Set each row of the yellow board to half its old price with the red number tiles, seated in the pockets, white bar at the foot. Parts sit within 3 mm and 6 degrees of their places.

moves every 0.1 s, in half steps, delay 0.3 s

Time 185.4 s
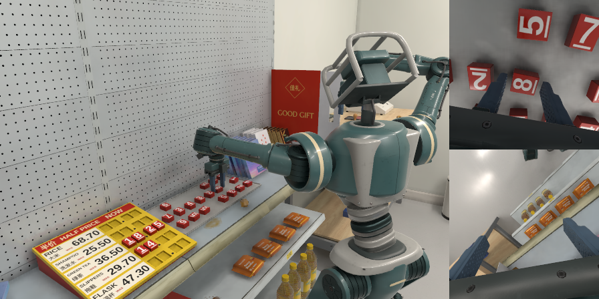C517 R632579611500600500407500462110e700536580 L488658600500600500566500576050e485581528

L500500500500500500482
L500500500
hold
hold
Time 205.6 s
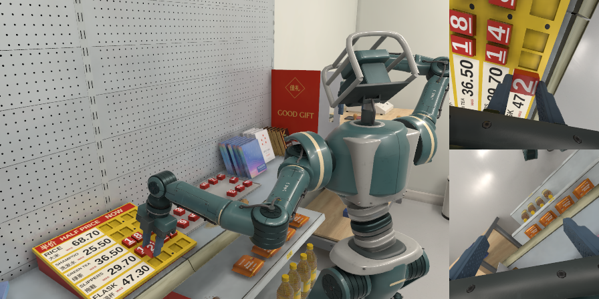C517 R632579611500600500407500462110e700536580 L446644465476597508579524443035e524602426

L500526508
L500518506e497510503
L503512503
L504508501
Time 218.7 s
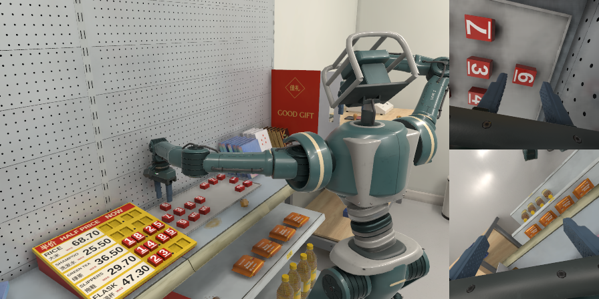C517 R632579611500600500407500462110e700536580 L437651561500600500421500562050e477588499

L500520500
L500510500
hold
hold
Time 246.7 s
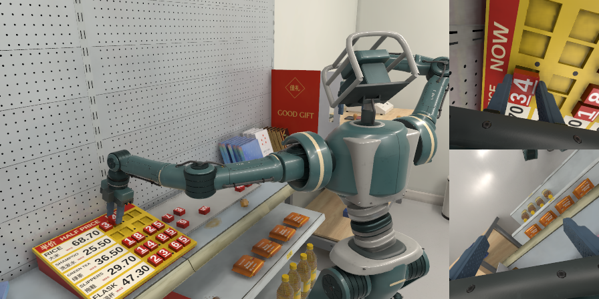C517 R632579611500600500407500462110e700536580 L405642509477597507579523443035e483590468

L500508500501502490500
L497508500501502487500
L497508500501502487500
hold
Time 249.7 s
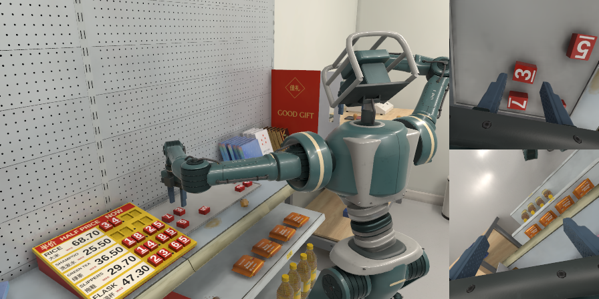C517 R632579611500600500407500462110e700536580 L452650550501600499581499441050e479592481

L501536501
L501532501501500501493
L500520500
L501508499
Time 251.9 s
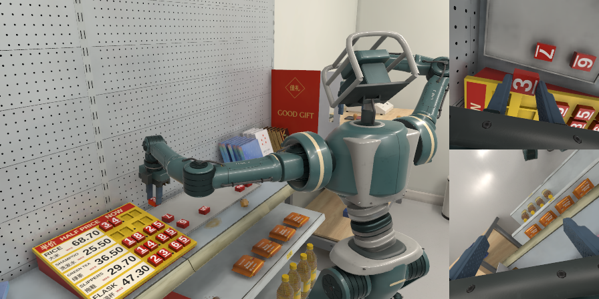C517 R632579611500600500407500462110e700536580 L429636530486599507580515442035e483590468

L452496457502500507500e500502494
L469504472502500504500e500500497
L485506487
hold
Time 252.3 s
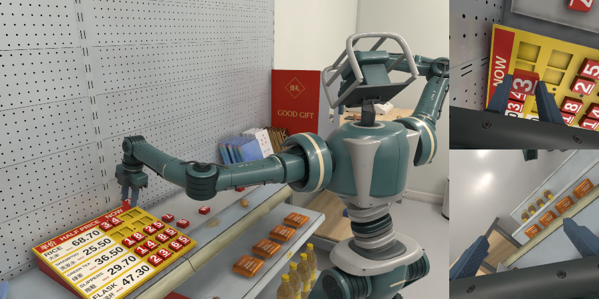C517 R632579611500600500407500462110e699536580 L413632517477597510578525443035e484590465

hold
hold
hold
L502516510497498500500
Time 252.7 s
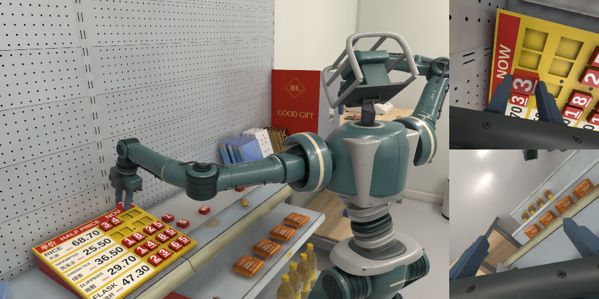C517 R632579611500600500407500462110e699536580 L411633515476596510578526443035e484590465

L507532519496498499500
L505538521
L502534513
L500526508
L500518506
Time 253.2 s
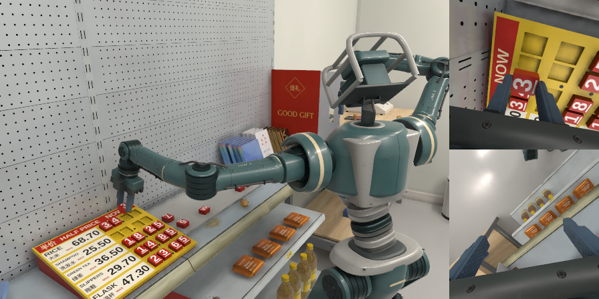C517 R632579611500600500407500462110e699536580 L412637517476597508578524443035e483590466

L501512501
L503506500
L503506500501502496500
L499506501502502491500
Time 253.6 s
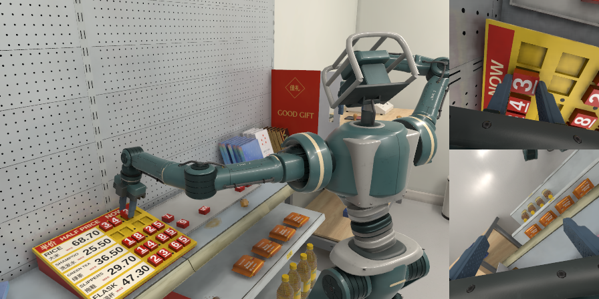C517 R632579611500600500407500462110e699536580 L412642519476597508578524443035e483590467

L497508500502500489500
L497508500501500490500
L497504500501502493500
hold
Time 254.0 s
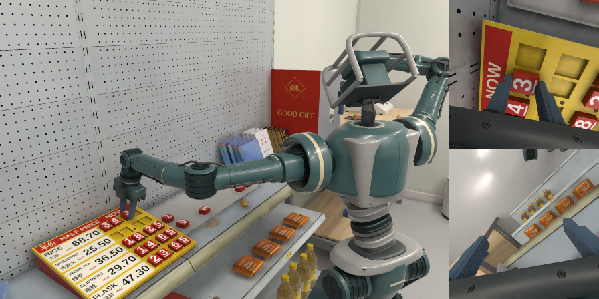C517 R632579611500600500407500462110e699536580 L412644519480598509579522443035e482591469

hold
hold
L500500500500500500515
hold
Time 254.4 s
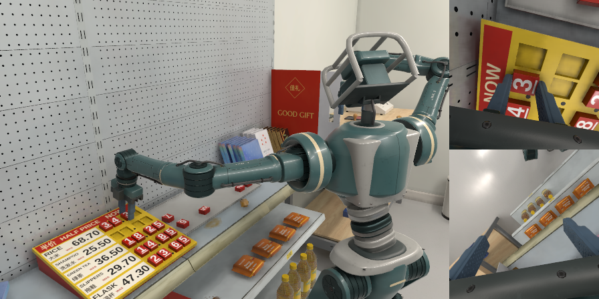C517 R632579611500600500407500462110e699536580 L412644519485598510579518442035e482591471

hold
hold
hold
hold
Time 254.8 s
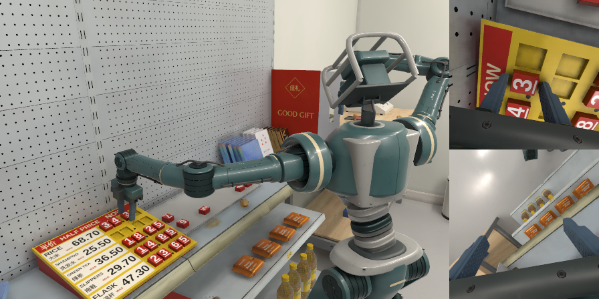C517 R632579611500600500407500462110e699536580 L412644519485598510579518442050e482591471

L504482501
L513464509500496500500
L535464542501478496500
L557476575505458491500
L568490595508440488500
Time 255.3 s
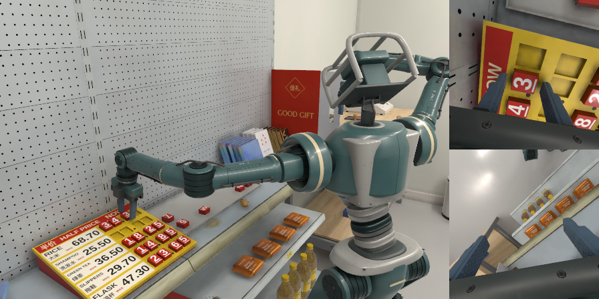C517 R632579611500600500407500462110e699536580 L413641520484598510580519443050e482591470

L570502602512428487500
L568508601516422488500
L567510600518418489500
L564510600519416490500
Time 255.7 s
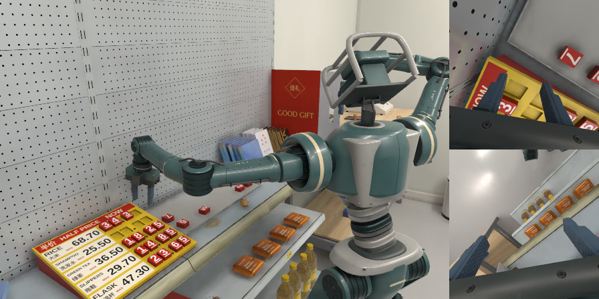C517 R632579611500600500407500462110e699536580 L427638539487599510597514482050e480591476

L562512601519416493500
L562514601520420499500
L563516604518424500500e492504560
L563518604517436502500
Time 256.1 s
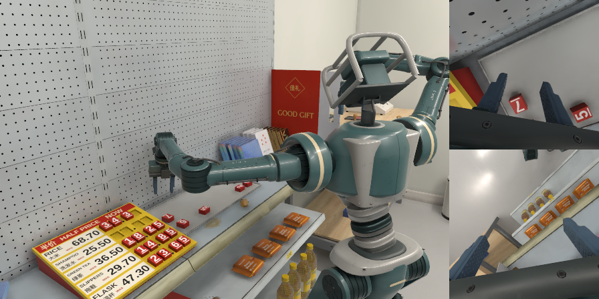C517 R632579611500600500407500462110e699536580 L441640561485598515589507544050e478593484

L564516603513452504500
L567520602507474501500
L565520601
L562520596500498500500
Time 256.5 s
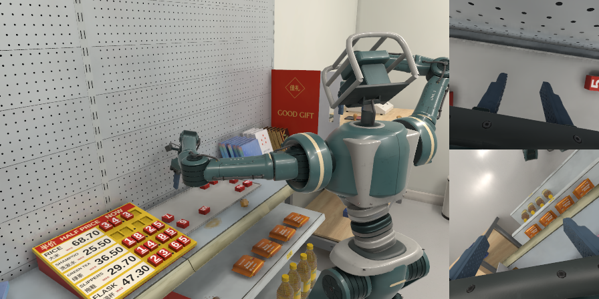C517 R632579611500600500407500462110e699536580 L455644584475595518559501581050e477595500

L556516582
L543512563
L528508541
L514506520
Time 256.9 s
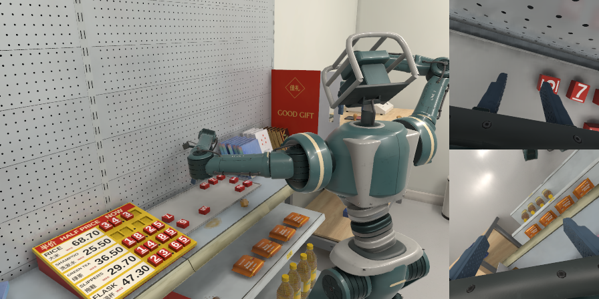C517 R632579611500600500407500462110e699536580 L469648605474595517555500583050e481598521

hold
hold
hold
L500514500
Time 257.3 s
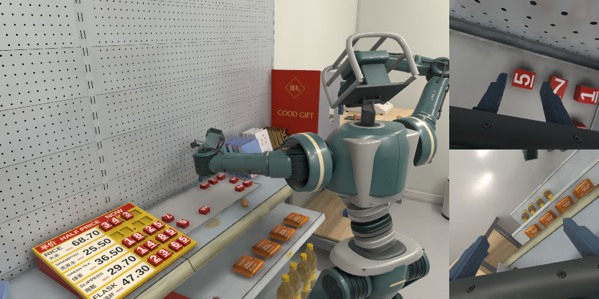C517 R632579611500600500407500462110e699536580 L473650611474595517555500583050e484598527

L500530503
L500534503499502499500
L500530500499502499493
L500520500500500500500
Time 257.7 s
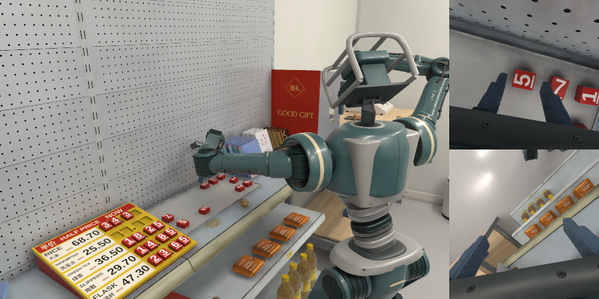C517 R632579611500600500407500462110e699536580 L473652611474595517555500583050e484599527

hold
L501502501
L500500500501500499482
L500500500
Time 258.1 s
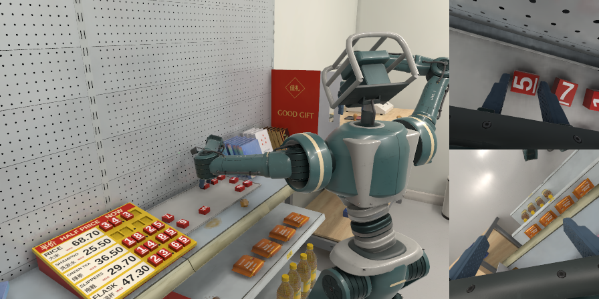C517 R632579611500600500407500462110e699536580 L473657611474595517556500583043e484601527

L500500500500500500500
hold
hold
hold
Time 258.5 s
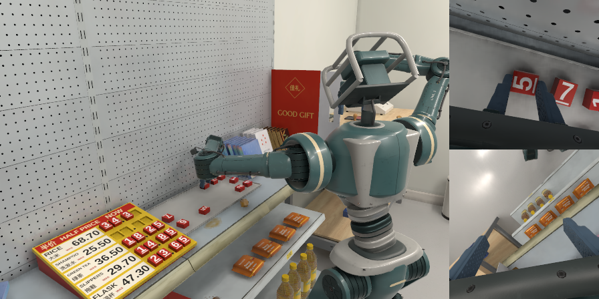C517 R632579611500600500407500462110e699536580 L473657611475595517556500583035e484601527

L498478496
L494456489500502500500
L472444459497514500500
L452444428496528502500
L441452407495540503500
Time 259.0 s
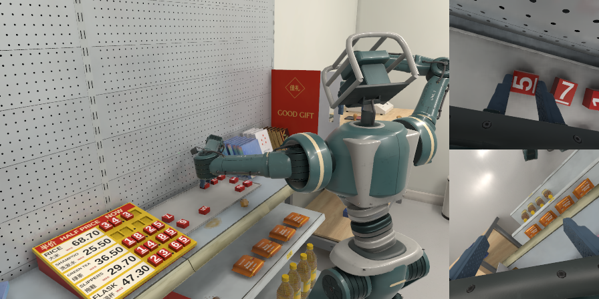C517 R632579611500600500407500462110e699536580 L473654611475595518556500583035e483600526

L438460399493548505500
L435466396492554506500
L433470398492558506500
L432474396492562506500
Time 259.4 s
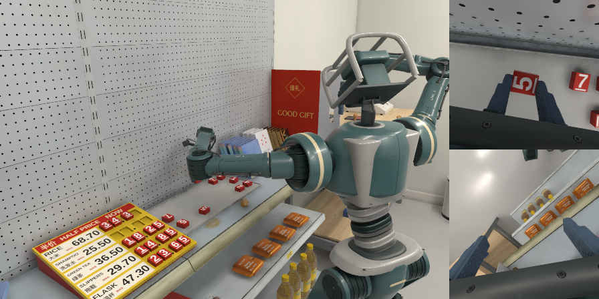C517 R632579611500600500407500462110e699536580 L462643594477595520574503567035e478595506

L433476395492564509500
L435480396494564510500
L433482395495566512500
L432484393496564510500
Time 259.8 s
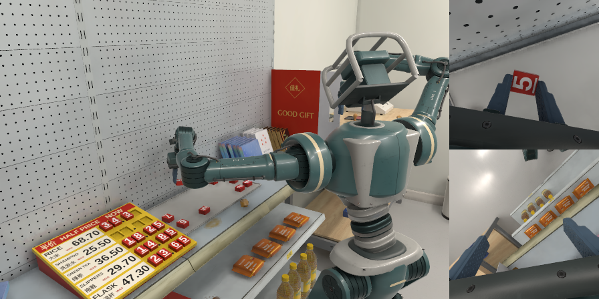C517 R632579611500600500407500462110e699536580 L447636571483596524596510528035e478592485

L433488395498560509500
L435490396499556510500
L436494400499550510500
L443500411500540508500
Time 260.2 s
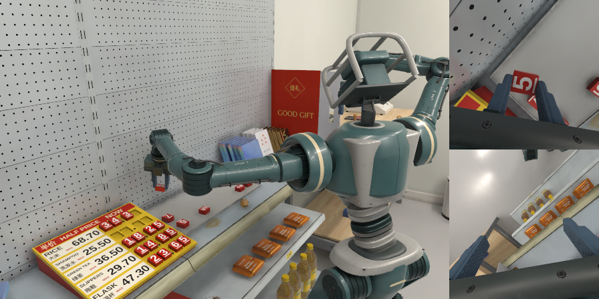C517 R632579611500600500407500462110e699536580 L433632548489595528596517480035e482590471

L455504428500530506500
L467504447499520504500
L477504466500512503500
L489504485
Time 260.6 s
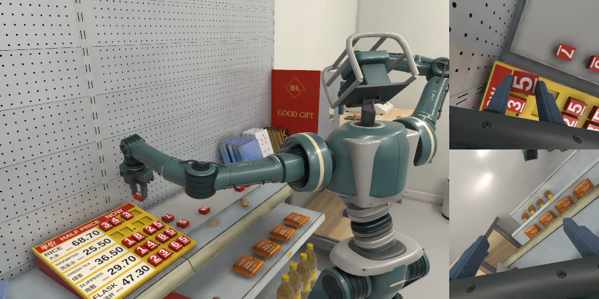C517 R632579611500600500407500462110e699536580 L420631527494595532583523449035e483590466

L498502496
L500500500
hold
L500502503
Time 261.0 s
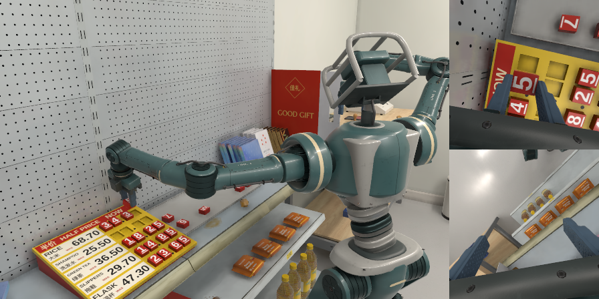C517 R632579611500600500407500462110e699536580 L416632521495594532579524443035e483590467

L506516514499502499500
L513532525
L511538526
L507534519
L503526511
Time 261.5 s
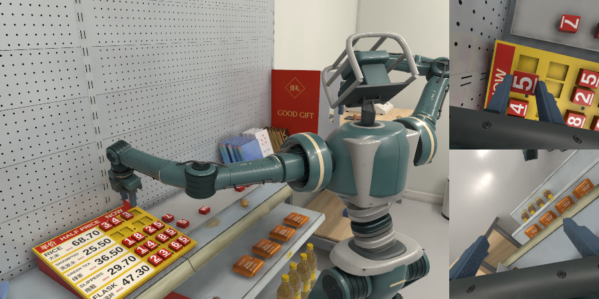C517 R632579611500600500407500462110e699536580 L416634523495595532578523442035e483590467

L502518504
L501510501
L503506500
L501506501500500497500
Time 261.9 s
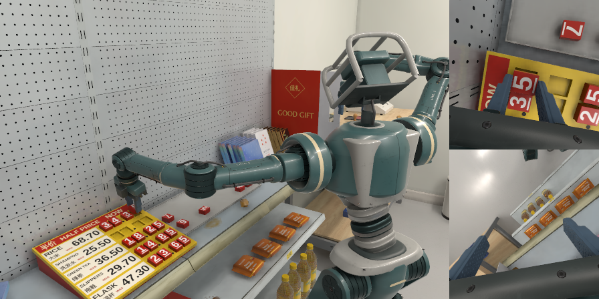C517 R632579611500600500407500462110e699536580 L418641526495595532578523442035e483590468

L499508501500500492500
L496508499499502489500
L496508499502502489500
hold
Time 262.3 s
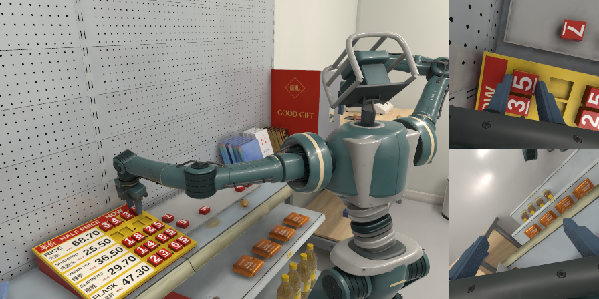C517 R632579611500600500407500462110e699536580 L418643526497595532579522442035e482591469

L500500500500500497500
hold
hold
L500500500500500500515
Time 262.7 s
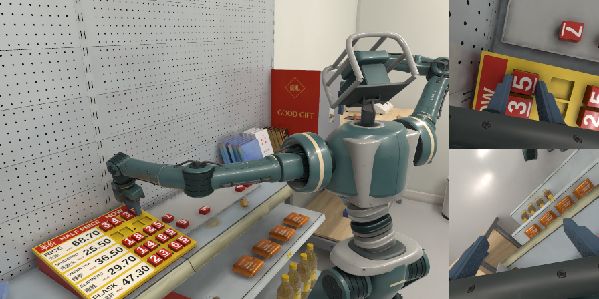C517 R632579611500600500407500462110e699536580 L417644526503594533580517442035e481592473

hold
hold
hold
hold
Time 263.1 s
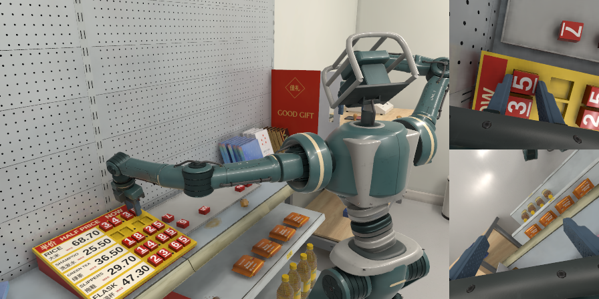C517 R632579611500600500407500462110e699536580 L417644526504595532580517442042e481592473

hold
L506480503
L518464510499502501500
L545466540497512503500
L572478572496522502500
